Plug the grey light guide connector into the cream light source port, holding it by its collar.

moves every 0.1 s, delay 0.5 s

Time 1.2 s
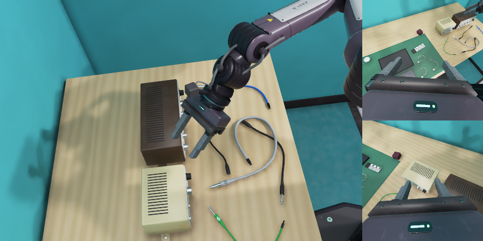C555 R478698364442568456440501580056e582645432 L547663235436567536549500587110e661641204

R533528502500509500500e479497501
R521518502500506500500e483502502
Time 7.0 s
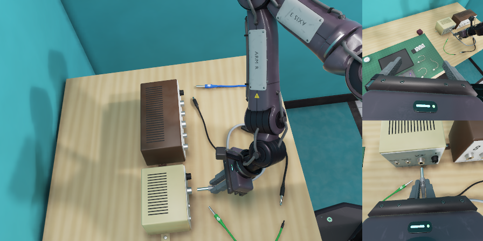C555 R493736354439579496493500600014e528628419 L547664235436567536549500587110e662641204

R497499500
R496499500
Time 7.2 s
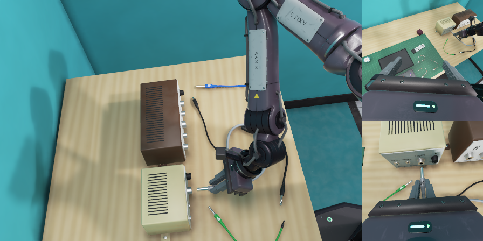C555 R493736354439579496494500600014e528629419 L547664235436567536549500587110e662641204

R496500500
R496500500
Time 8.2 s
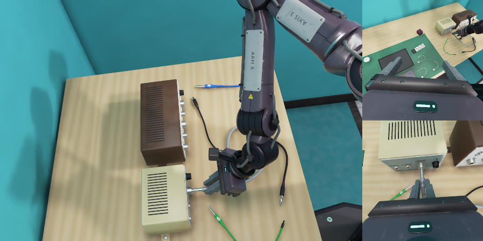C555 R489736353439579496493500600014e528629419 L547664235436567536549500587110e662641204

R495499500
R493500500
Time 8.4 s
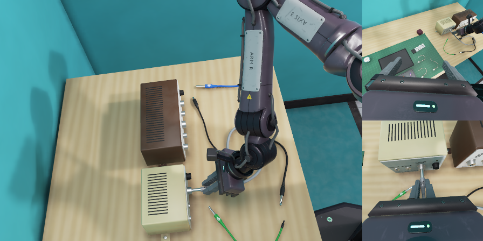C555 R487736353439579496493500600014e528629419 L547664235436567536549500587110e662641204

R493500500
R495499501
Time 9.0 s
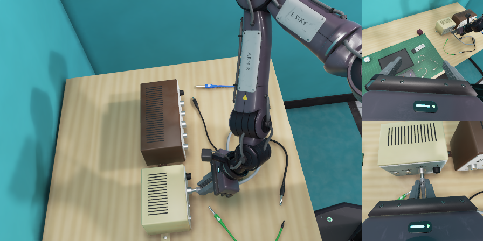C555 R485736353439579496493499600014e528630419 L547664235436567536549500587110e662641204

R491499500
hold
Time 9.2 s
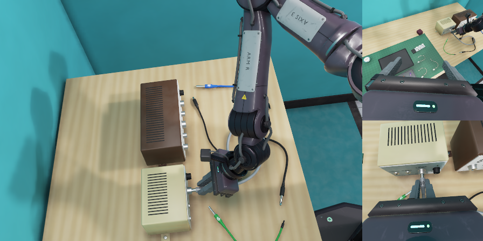C555 R484736353440580496493500600014e528630419 L547664235436567536549500587110e662641204

hold
R499499501
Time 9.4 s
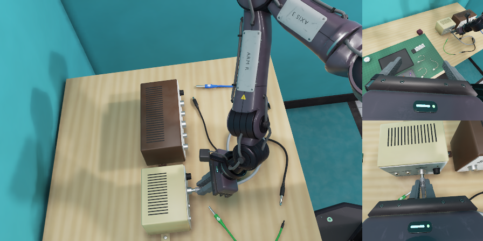C555 R484736353440580496493500600014e528630419 L547663235435567536549500587110e662641204

R501499501
R502499501
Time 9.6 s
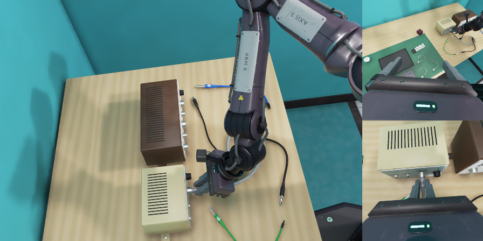C555 R482736353439579496493499600014e527630419 L547664235436567536549500587110e661641204

R503499501
hold
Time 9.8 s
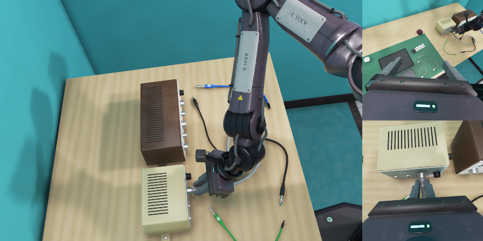C555 R482736353440580496493499600014e527630419 L547664235436567536549500587110e661641204

hold
Re501503501
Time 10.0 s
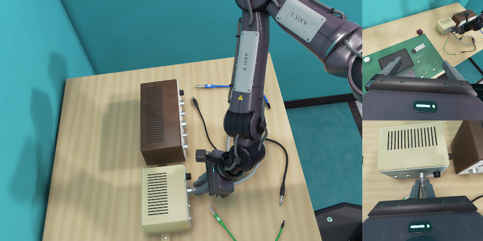C555 R482736353439579496493500600014e527630419 L547664235436567536549500587110e662641204

Re502507504
Re504507504
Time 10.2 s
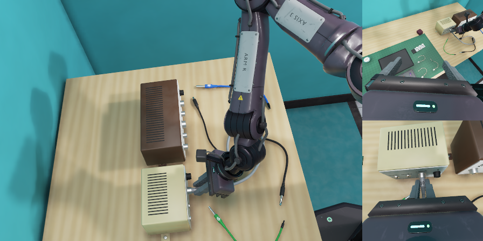C555 R482736353439579496493500600014e527630419 L546664235436567536549500587110e662641204

Re504507504
Re507509505
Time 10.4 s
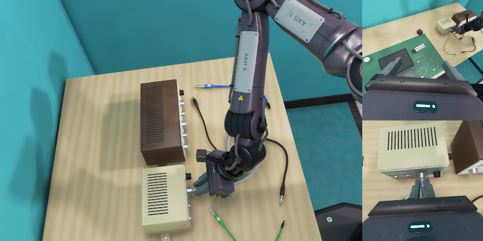C555 R482736353439579496493500600014e527630419 L546664235436567536549500587110e662641204

Re508510505
Re506509505
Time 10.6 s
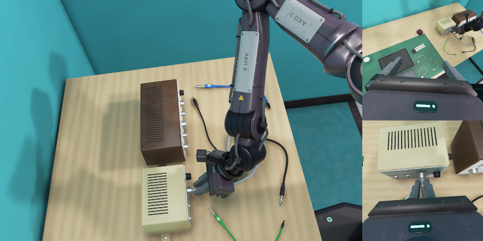C555 R482736353439579496493500600014e528630419 L547664235436567536549500587110e662641204

Re508510503
Re509511505
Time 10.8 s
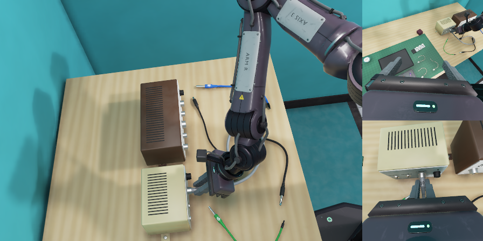C555 R482736353439579496493500600014e529632420 L547664235436567536549500587110e662641204

Re509512504
R503499501500501500519e510513506
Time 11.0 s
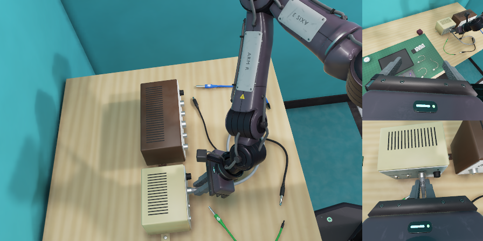C555 R482736353439579496493500600014e531634421 L547664235436567536549500587110e662641204

Re507510503
R502499501
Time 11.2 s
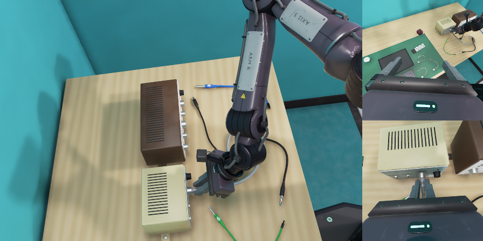C555 R482736353439579496493500600014e532635422 L547664235436567536549500587110e662641204

R501499501
hold
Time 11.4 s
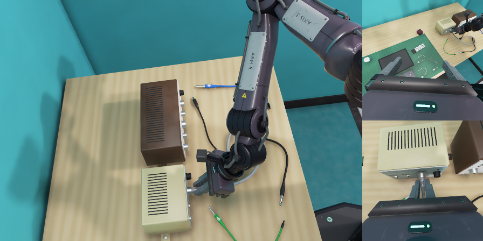C555 R482736353439579496493500600014e535638424 L547664235436567536549500587110e662641204

R502495500
R506489501
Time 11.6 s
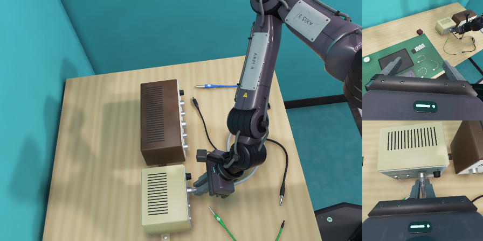C555 R482736353439579496494500600015e538641425 L547664235436567536549500587110e662641204

R509480501
R510472501
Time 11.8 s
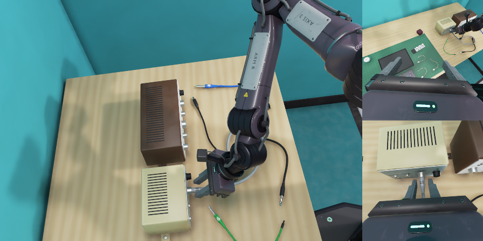C555 R482736353439579497494500600033e538641425 L547664235436567536549500587110e662641204

R511465500
R512459500e516513505
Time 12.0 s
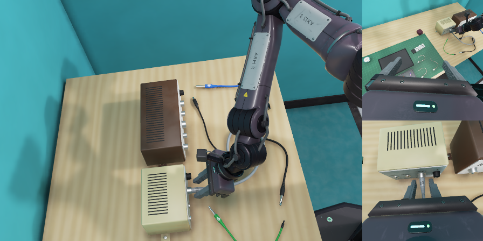C555 R482735353439579497494500600033e539641426 L547664235436567536549500587110e662641204

R510466502e509512502
R505482502
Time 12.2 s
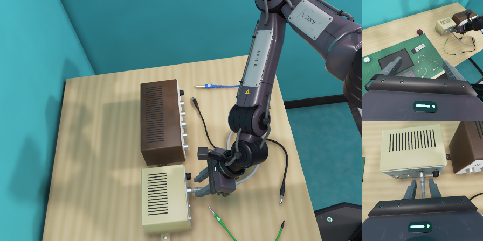C555 R484731353439579497494500600033e542642427 L546664235436567536549500587110e662641204

R503493501
R500494504501500500500e502509499
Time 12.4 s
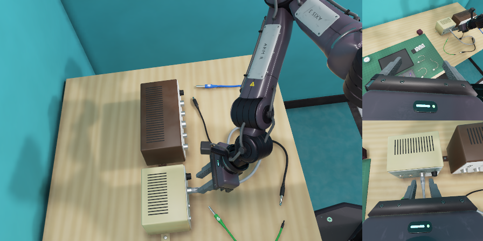C555 R485726353439579497494500600033e545642428 L547664235436567536549500587110e662641204

R499492510502502501500e516536497
R502493508e524560489
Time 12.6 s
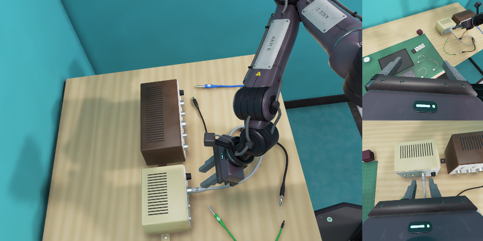C555 R488715353438579496494500600033e551646430 L547664235436567536549500587110e662641204

R505496496499499500500e520568478
R505499491499498499500e507545481
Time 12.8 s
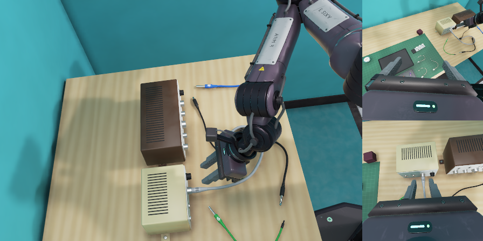C555 R488714353438579496494500600033e551646430 L547664235436567536549500587110e662641204

Re498515492
hold
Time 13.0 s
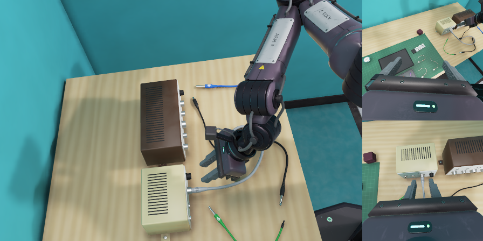C555 R488713355438579498494499600033e552648430 L546664235436567536549500587110e661641204

hold
R501499501499500500500
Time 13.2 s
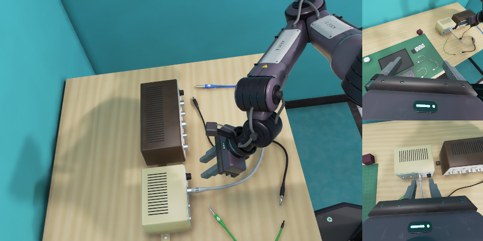C555 R489711356438578499496498600033e558661428 L547664235436567536549500587110e662641204

hold
hold
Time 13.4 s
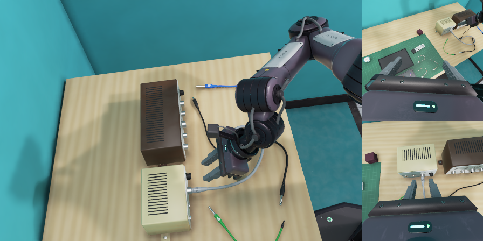C555 R489711353438579497494499600033e560672423 L547663235435567536549500587110e662641204

hold
hold
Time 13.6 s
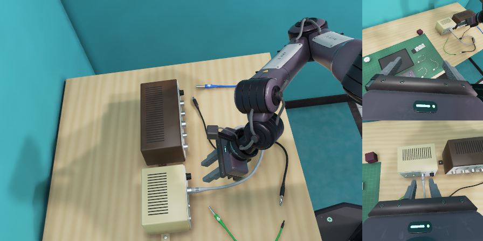C555 R489711353439579497494499600033e560673422 L547664235436567536549500587110e662641204

hold
hold
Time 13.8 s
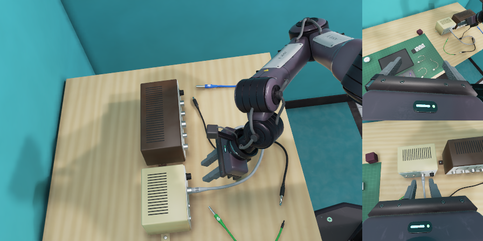C555 R489711353439579497494500600033e561673423 L547664235436567536549500587110e662641204

hold
hold
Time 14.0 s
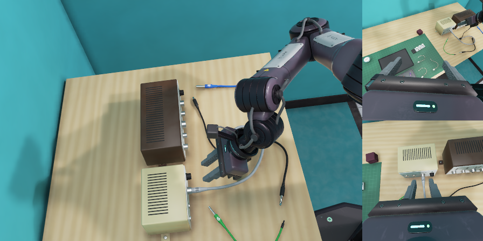C555 R489711353439579497494500600033e561673423 L547664235436567536549500587110e662641204

hold
hold
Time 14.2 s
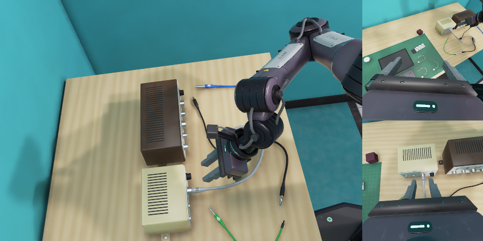C555 R489711353439579497494500600033e561673423 L547664235436567536549500587110e662641204

hold
hold
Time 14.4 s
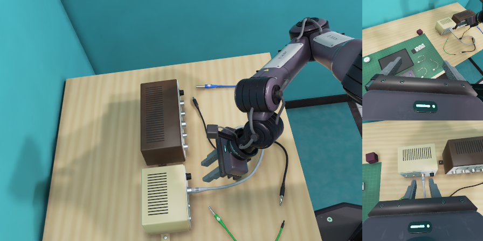C555 R489711353439579497494500600033e561673423 L547664235436567536549500587110e662641204

hold
hold
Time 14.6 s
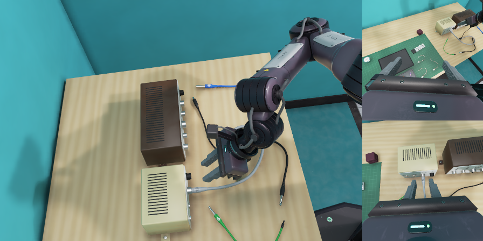C555 R489711353439579497494500600033e561673423 L547664235436567536549500587110e662641204

done
